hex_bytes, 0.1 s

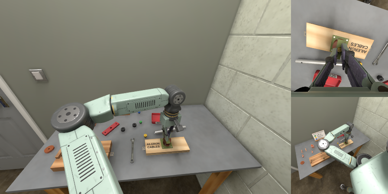R 115 458 371, 0 100 0, -95 0 -32, 10. Base. Camera 548, 0 51 86, 100 0 0

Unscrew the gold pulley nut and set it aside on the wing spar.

7FF8058008008015A0FFC800800800
